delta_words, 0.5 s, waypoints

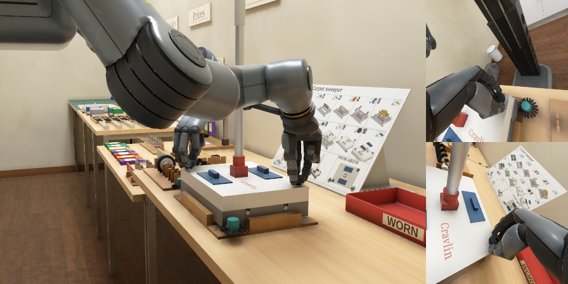R 171 210 871, 0 100 -1, 48 1 88, 22, tips 16 27 124, 25 65 125, 6 65 124, -13 40 60. L -59 212 1027, 0 100 0, 45 0 89, 22, tips 16 -28 123, 25 -66 125, 6 -66 124, -13 -41 59. Base. Camera 1130, 0 16 99, 100 0 0

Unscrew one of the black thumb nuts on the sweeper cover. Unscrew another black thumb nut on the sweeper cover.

R right 1 near 2 ccw 61 close 15t502513497i499491498m500496499r500501498 L left 1 down 1 near 2 tipaway 1 ccw 61 close 15t501489497i500505499m500504499r500498498 B500500500
